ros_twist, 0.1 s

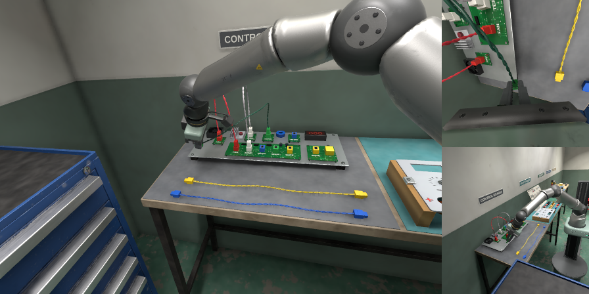R 648 -432 94, 24 -41 -88, 1 91 -42, 11. Base. Camera 384 162 438, 27 -83 -49, -96 -25 -10

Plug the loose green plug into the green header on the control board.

twist: {linear: {x: -0.144, y: -0.003, z: 0.083}, angular: {x: -0.49, y: 0.60, z: 0.77}}
gripper: {position: 0.000}
cmd_vel: {linear: {x: 0.000, y: 0.000}, angular: {z: 0.00}}
